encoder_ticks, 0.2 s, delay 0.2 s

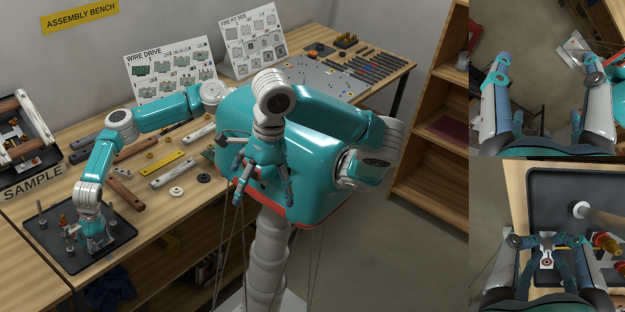R joints 60 46 -61 76 -107 84 -8, 539 -291 46, 2 -2 -100, -69 -73 0, 25, tips 0 -19 122, 19 0 123, 0 20 123, -18 0 122. L joints 139 53 -102 59 -47 116 -54, 434 237 576, 0 0 -100, 0 -100 0, 126, tips 0 73 123, 73 0 123, 0 -73 123, -73 0 123. Torso joints 517. Base. Camera 1055 687 1240, -60 -51 -62, -68 73 6
2733,2577,1351,2908,834,3004,1957,25,0,-19,122,19,0,123,0,20,123,-18,0,122,3635,2655,890,2719,1518,3363,1433,126,0,73,123,73,0,123,0,-73,123,-73,0,123,517,0,0,2048

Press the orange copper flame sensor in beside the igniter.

2741,2583,1355,2918,840,3016,1961,29,0,-21,123,21,0,123,0,21,123,-20,0,122,3635,2656,890,2720,1518,3363,1433,126,0,73,123,73,0,123,0,-73,123,-73,0,123,517,0,0,2048
